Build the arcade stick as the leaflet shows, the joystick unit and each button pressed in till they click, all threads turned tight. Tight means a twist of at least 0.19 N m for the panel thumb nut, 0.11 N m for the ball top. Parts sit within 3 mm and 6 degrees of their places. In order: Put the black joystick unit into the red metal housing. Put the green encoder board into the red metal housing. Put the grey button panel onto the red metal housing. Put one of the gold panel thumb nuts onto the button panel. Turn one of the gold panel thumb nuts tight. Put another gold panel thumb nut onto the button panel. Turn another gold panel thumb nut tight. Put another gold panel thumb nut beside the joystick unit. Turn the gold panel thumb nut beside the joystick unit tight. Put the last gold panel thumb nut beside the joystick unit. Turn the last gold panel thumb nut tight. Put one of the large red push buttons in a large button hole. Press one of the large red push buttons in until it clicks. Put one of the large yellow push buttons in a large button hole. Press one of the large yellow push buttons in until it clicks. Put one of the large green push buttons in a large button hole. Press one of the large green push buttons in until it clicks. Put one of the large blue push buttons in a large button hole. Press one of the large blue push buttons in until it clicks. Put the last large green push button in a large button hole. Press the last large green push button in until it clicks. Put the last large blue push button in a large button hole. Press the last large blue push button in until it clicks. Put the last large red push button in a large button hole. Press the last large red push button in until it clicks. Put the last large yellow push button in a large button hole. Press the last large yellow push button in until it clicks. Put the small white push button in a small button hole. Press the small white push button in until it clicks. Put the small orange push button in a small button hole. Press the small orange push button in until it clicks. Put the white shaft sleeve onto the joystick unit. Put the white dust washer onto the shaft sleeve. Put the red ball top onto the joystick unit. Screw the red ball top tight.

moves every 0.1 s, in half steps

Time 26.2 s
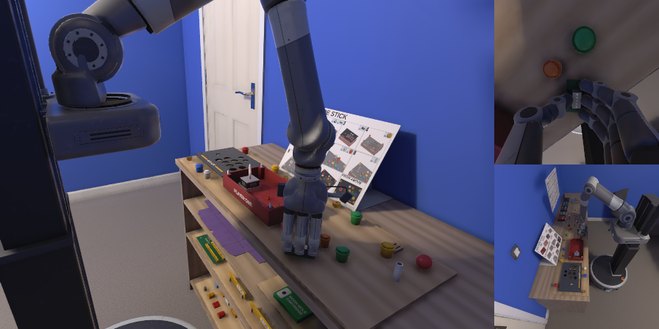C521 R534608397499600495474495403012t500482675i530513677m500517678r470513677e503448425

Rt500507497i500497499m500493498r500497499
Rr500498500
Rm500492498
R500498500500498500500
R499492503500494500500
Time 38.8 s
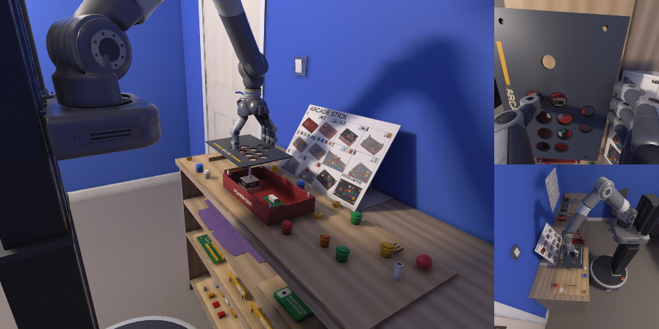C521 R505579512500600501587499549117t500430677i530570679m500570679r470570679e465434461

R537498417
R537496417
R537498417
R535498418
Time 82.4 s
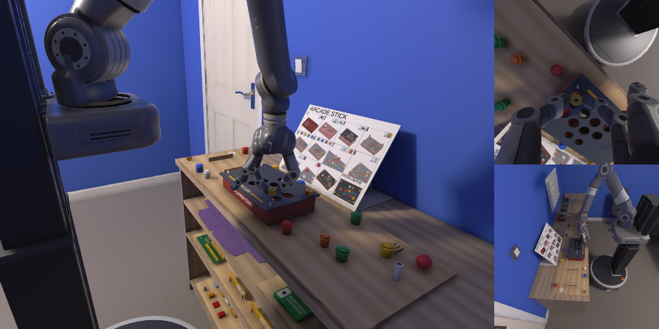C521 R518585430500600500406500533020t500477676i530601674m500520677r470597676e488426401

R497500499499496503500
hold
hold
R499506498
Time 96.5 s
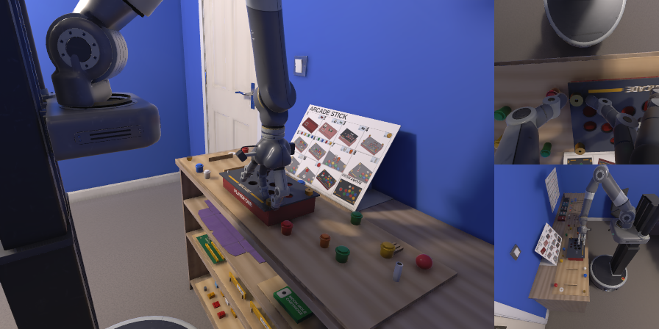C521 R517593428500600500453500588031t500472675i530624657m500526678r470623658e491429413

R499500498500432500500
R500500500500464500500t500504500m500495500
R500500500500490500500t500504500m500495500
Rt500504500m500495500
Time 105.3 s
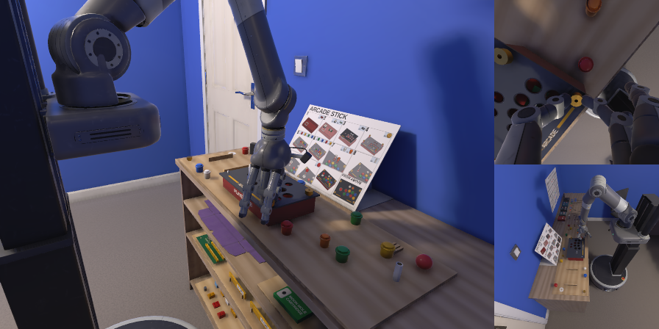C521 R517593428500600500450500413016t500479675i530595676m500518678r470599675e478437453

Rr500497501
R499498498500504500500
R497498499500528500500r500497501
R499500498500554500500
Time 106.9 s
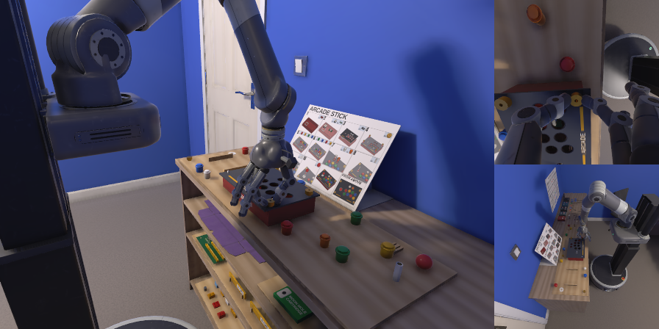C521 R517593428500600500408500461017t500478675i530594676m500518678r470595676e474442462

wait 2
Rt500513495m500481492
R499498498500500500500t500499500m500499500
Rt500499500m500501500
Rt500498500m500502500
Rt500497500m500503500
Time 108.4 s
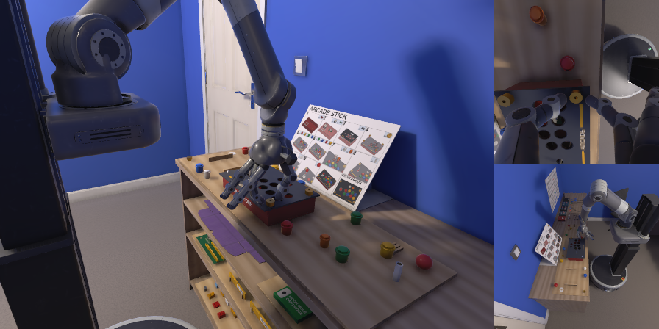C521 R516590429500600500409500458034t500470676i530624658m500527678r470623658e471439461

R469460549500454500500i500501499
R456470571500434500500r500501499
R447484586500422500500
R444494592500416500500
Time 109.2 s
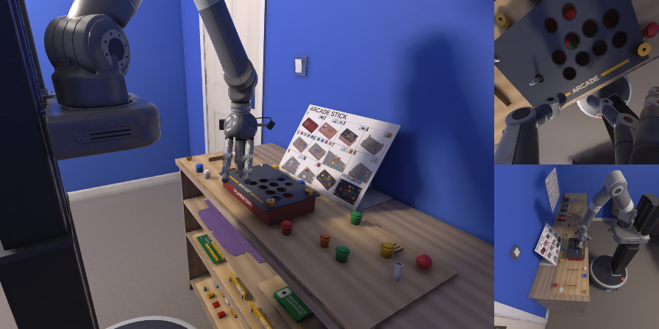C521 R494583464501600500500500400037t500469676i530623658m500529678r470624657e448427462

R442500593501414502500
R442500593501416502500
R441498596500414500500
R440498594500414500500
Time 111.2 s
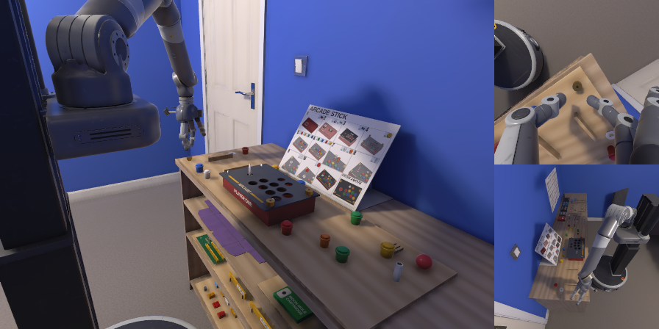C521 R436594558500600499513501599037t500469676i530623658m500529678r470624657e431456488

hold
hold
R500506500
R499518498
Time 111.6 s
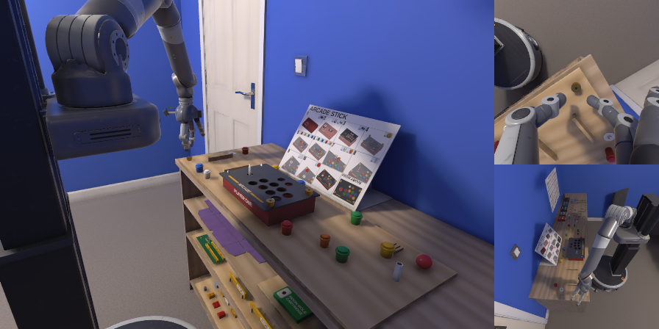C521 R435594558500600500513500599037t500469676i530623658m500529678r470624657e431456488

R497534499
R497544499
R499546498
R500540500t500504500m500496500
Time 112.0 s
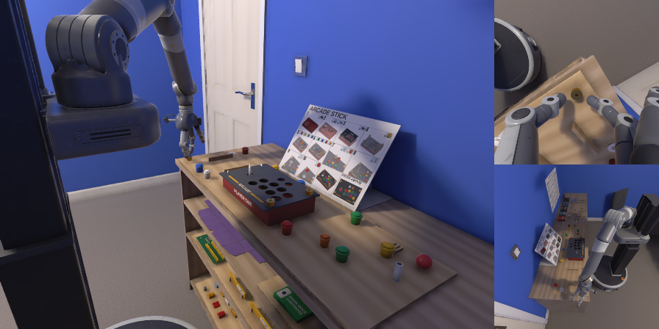C521 R435604558500600500513500599037t500469676i530623658m500529678r470624657e431462491

R500526500t500505500m500495500
R499514498500498500500t500505500m500495500
Rt500505500m500495500
Rt500505500m500495500
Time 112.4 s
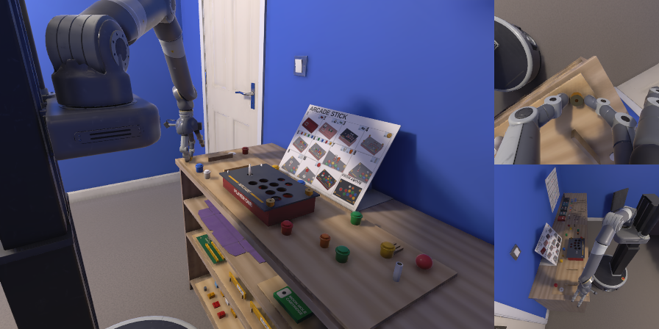C521 R435608558500600500512500599026t500474676i530623658m500523678r470624657e432465492

R500500500500502500500t500505500m500495500
Rt500505500m500495500
Rt500501499m500497499
Rt500504498i500499500m500493497r500497503
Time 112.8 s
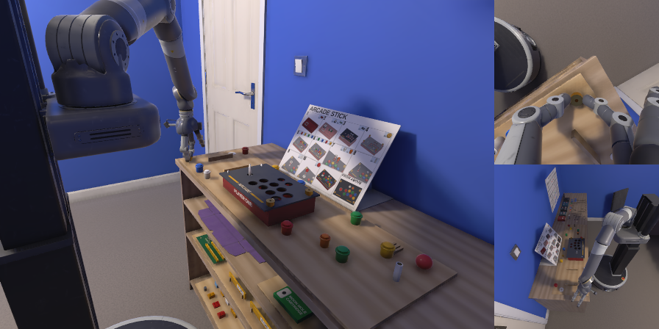C521 R435608558500600500513500599020t500477676i530623658m500521679r470624657e431465492

R502498499t500506497i500495504m500489495r500493506
R502492499t500508498i500492507m500488496r500493506
R504482495502496499500i500493505r500492506
R512472481500480500500i500495504r500492506
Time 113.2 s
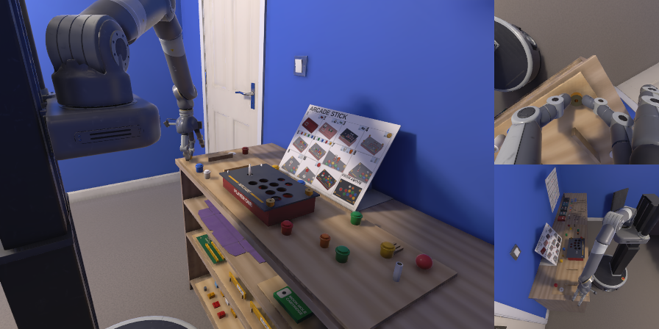C521 R435606557500600500512500599018t500478676i530614666m500519678r470617663e432463491

R523468465500464500500i500495503r500492506
R540470446500444500500t500507497i500493504r500492505
R552474427500426500500r500492505
R555478420498420501500i500493504r500492505
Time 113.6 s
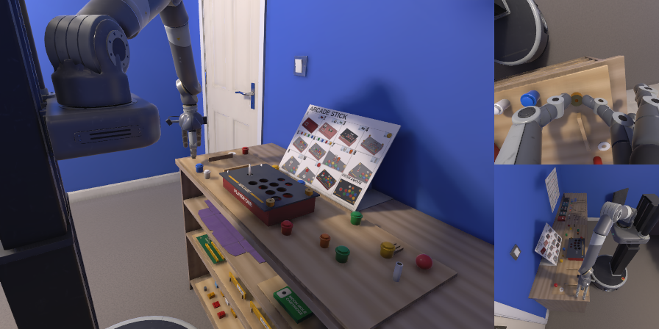C521 R443600546500600501471499596018t500478676i530606671m500520678r470607670e441453485

R555478418498418501500i500493504r500492505
R554478419498418501500
R555478418498418501500
R556480419499418498500i500497501
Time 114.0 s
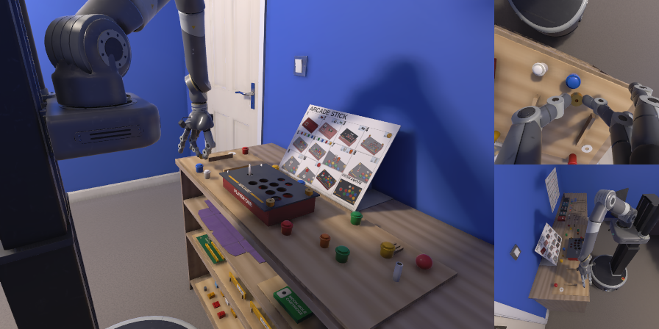C521 R455595528500600500419499559018t500478675i530600675m500520678r470600675e456443474

R558480418499418498500
R556480419498418501500
R556480419498418501500i500497501
R556478419500418500500
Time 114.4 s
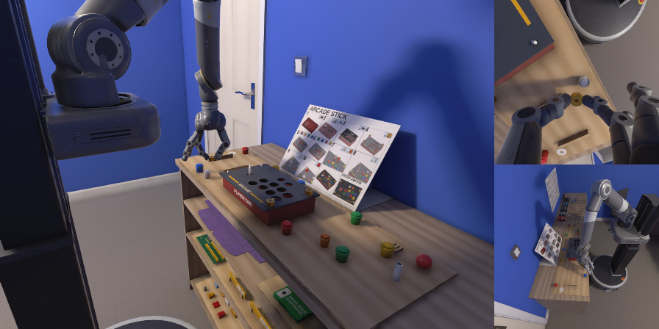C521 R468590510500600500400500499018t500478675i530596676m500520678r470599675e469436460

R555478420500418500500
R553480421497420499500
R550484428497428499500
R538488447500446500500
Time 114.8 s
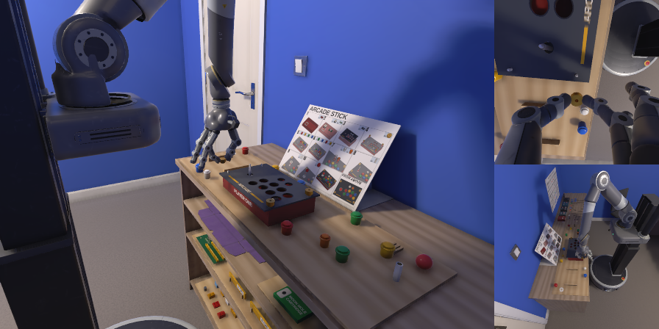C521 R479586493500600500418500442018t500478675i530595676m500520678r470599675e480431444

R523492465500464500500
R510494485498484501500
R502498496498496501500
hold
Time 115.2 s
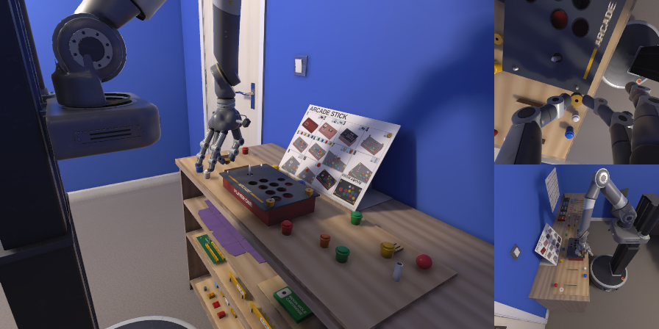C521 R482585488500600500429500429018t500478675i530595676m500520678r470599675e482430438

hold
R502504499
R502512496
R506520494
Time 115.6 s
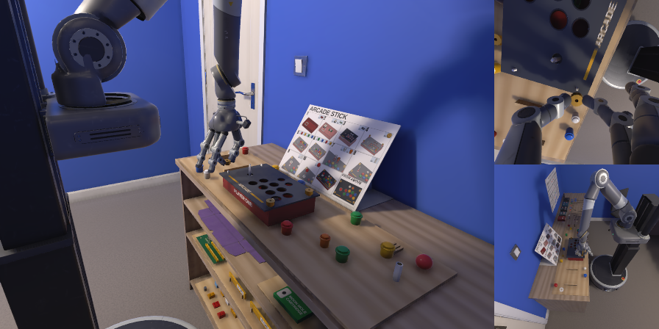C521 R483586488500600500429500429018t500478675i530595676m500520678r470599675e483431439

R505524492
R504524495502500499500
R502520496
R499514498
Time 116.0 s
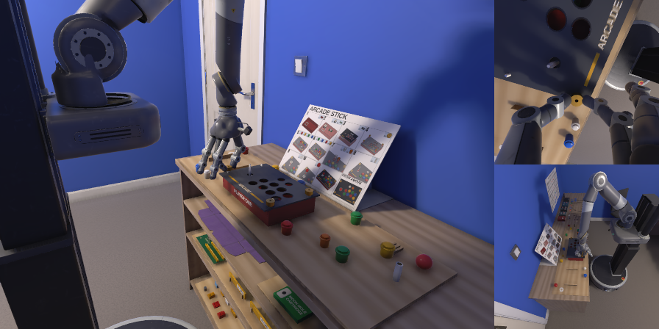C521 R484591487500600500429500429018t500478675i530595676m500520678r470599675e484434442

R499510498
hold
hold
hold
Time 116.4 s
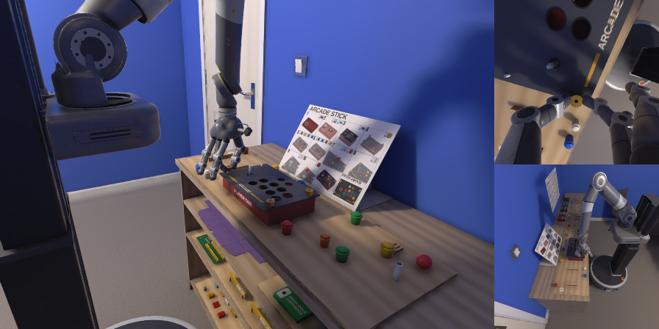C521 R484592487500600501429501429018t500478675i530595676m500519677r470599675e484434442

R497500499
R497492499
R497480502
R496468505
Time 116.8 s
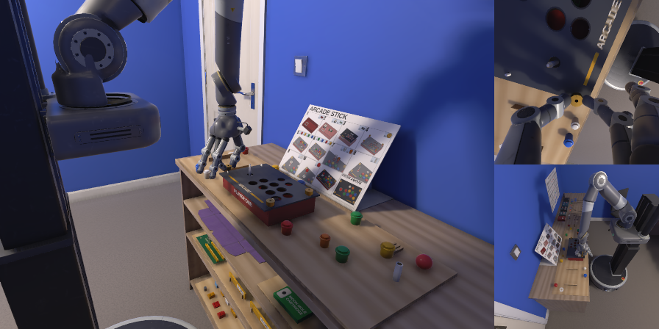C521 R483590487500600500429500429018t500478675i530595676m500519678r470599675e483433441

R494470506
R496482505
R499492505
hold
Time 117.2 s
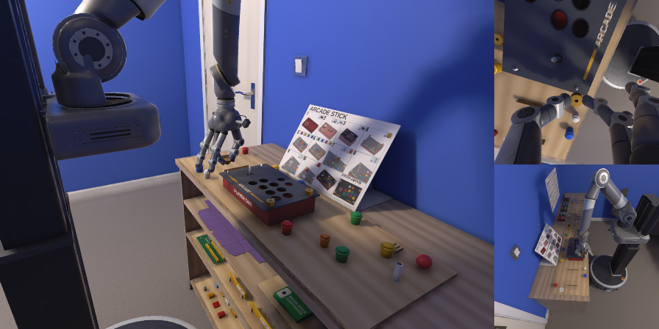C521 R483585488500600500429501429018t500478675i530595676m500519678r470599675e482430438

hold
hold
R501504497
R502510496
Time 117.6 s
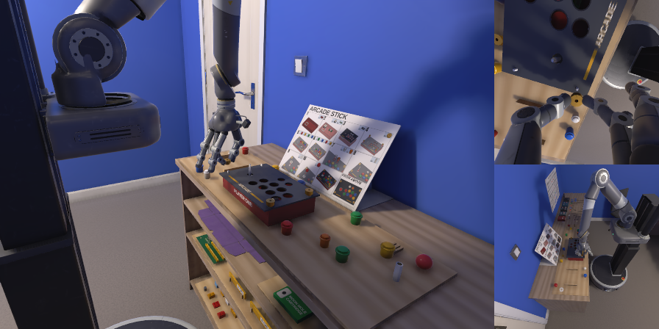C521 R483586488500600500429500429018t500478675i530595676m500519678r470599675e482430439

R505520492
R505524492
R504524495
R503520498
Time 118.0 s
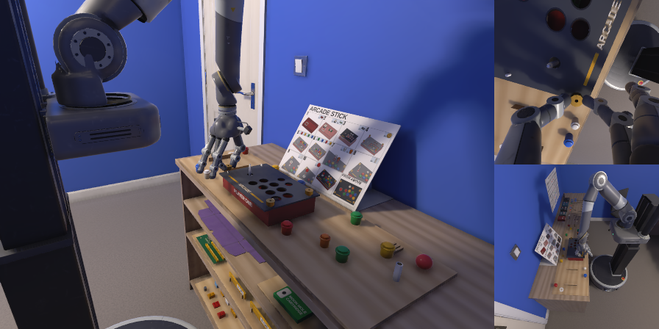C521 R484591487500600500429500429018t500478675i530595676m500519678r470599675e484433441

R500514500
R499508498
hold
hold
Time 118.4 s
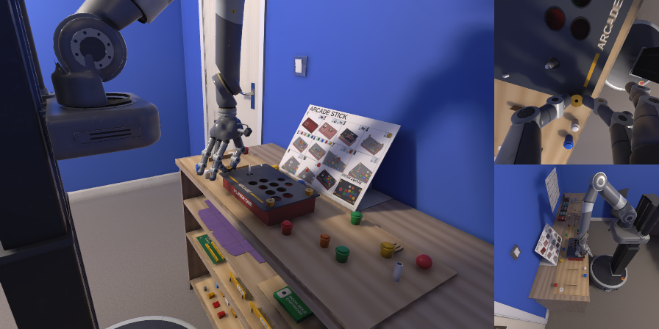C521 R484592486500600500429500429018t500478675i530595676m500519678r470599675e484434442

hold
hold
R501500497499530498500e485494514
R501500497500560500500
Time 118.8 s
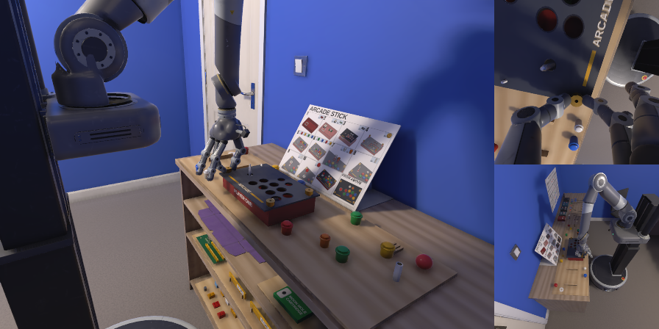C521 R483593487501600500419501441018t500478675i530595676m500519678r470599675e483434444

R501498497500586500500
R502498496500604500500
R501498497500610500500
R501498497500612500500e463490527
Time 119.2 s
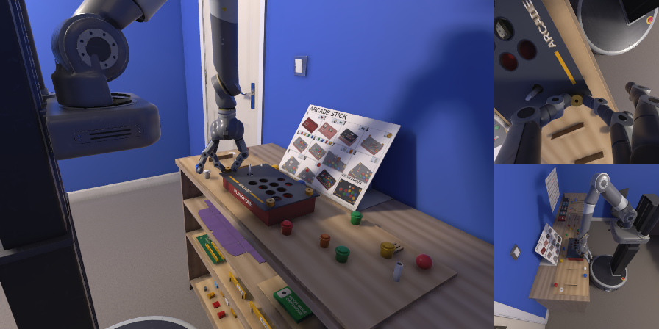C521 R483592487500600500401500514018t500478675i530595676m500520678r470599675e477432448

R501500497498612501500
R501498497497612499500
R499498498499612498500
R499498498500612500500
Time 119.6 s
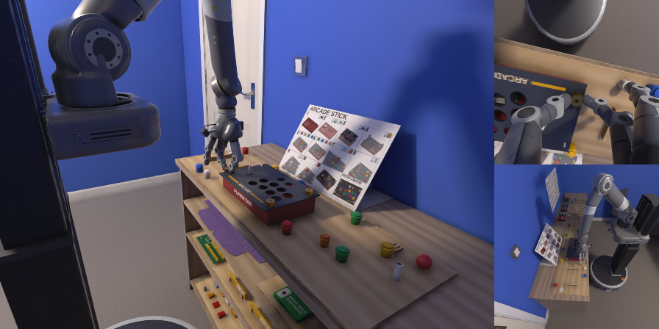C521 R483592487500600500446500584018t500478675i530595676m500520678r470599675e470431454

R501498497500612500500t500506499m500487495
R501500497500610500500
R499498498500610500500
R499498498498612501500
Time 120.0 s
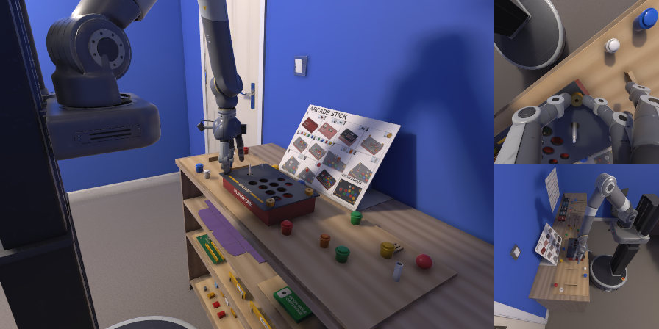C521 R483592487500600500527500596018t500478676i530595676m500520678r470599675e464431458

R502500499498612501500
R502500499500608500500
R499498498500590500500
R501500497500568500500t500505498m500491496
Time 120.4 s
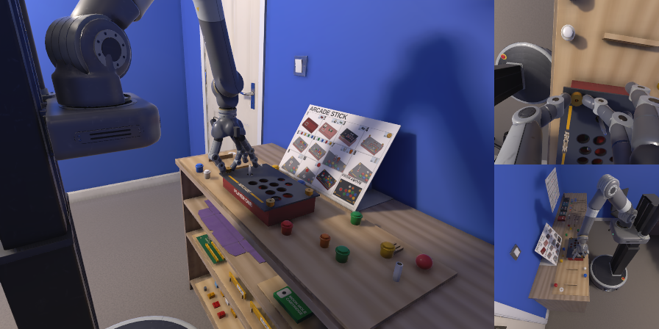C521 R483592487499600500586501552018t500478676i530595676m500520678r470599675e459431462

R502500499500540500500t500502499m500497499
Rt500499500m500501500
R499500498500502500500t500498500m500502500
R499500498500496500500t500497500m500503500
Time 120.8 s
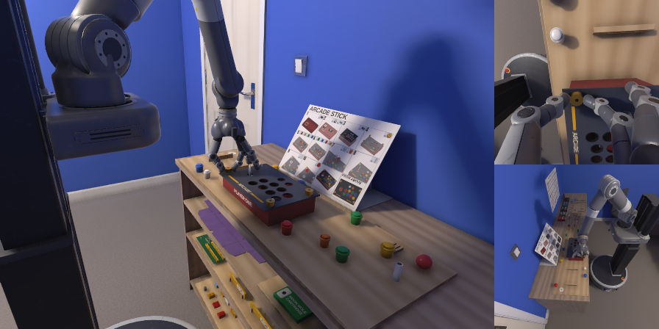C521 R483592487499600500591501541022t500476676i530595676m500522678r470599675e457431463

R500498500500474500500t500496500m500504500
R500498500500448500500t500494500i500514493m500506500r500512492
R500498500500424500500i500520489m500504500r500515491
R500498500500408500500i500522486r500516490
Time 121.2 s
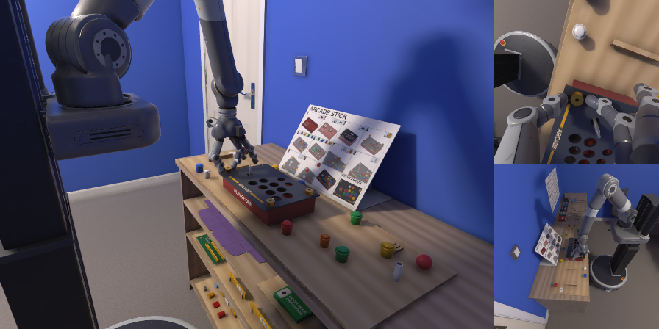C521 R483592487499600500564501577033t500471676i530610668m500527678r470612667e460431461

R500498500500402500500i500515489r500514490
R500500500500400500500i500511492r500507494
R500500500500402500500r500505496
R500500500500402500500i500504497r500505496
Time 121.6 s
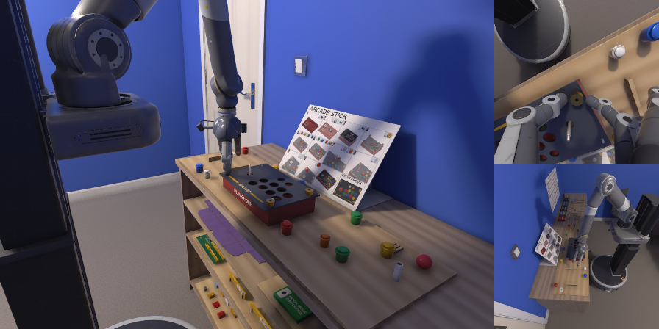C521 R483592487500600500492500600034t500470676i530623658m500527678r470619662e465431457

R500500500500402500500e521500485
R499500498500402500500r500504496
R500500500501402502500
R500500500501402502500
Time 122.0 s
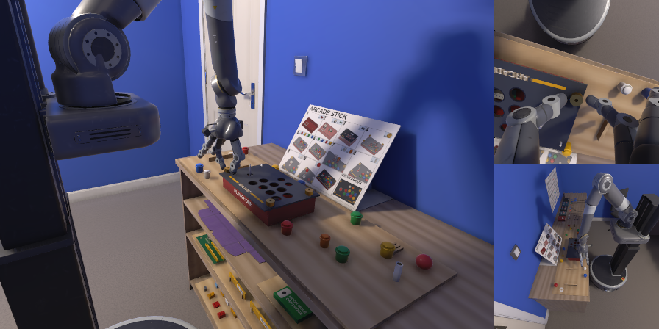C521 R483592487500600500425500566034t500470676i530625657m500527678r470624658e471431453

R502500499500400500500
R500500500500402500500
R500502500500402500500
R502502499500404500500t500505500m500496500e523508484
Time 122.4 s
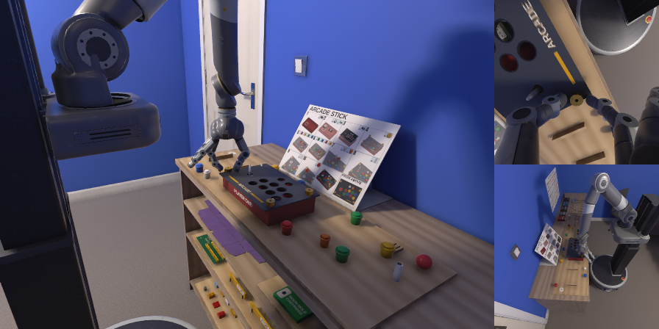C521 R483592487500600500400500495034t500470676i530625657m500527678r470624657e477432448

R500502500500418500500t500506500m500495500
R500500500500438500500m500495500
R500500500500466500500t500506500m500495500
Rt500506500m500495500
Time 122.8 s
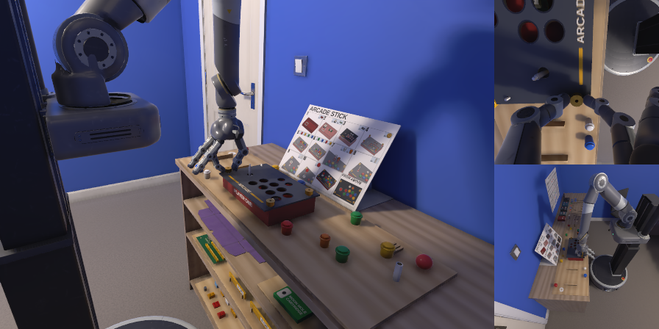C521 R484592487500600500410500457021t500477676i530625657m500521678r470624657e481434446

Rt500506500m500495500
Rt500502499m500497499
R499500498501506502500t500506497i500498502m500490496r500496503
R497500499501530502500t500514494i500495504m500478490r500493506
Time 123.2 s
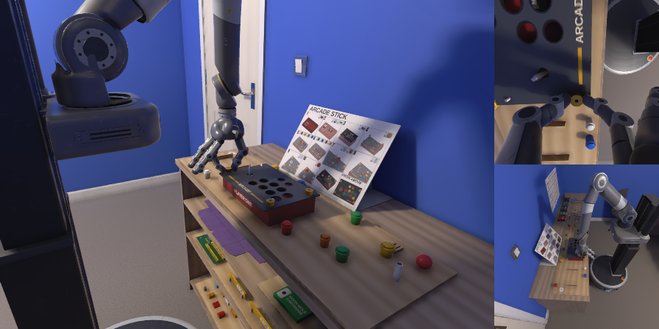C521 R483592487500600500407500462019t500478676i530624658m500520678r470622659e481434445

R498500501500558500500t500523490i500492507m500467484r500492506
R498500501499586498500t500525488i500492506m500464481r500492506
R500498500500604500500t500525488i500492506m500464481r500492506
R500498500500612500500i500492506r500492505
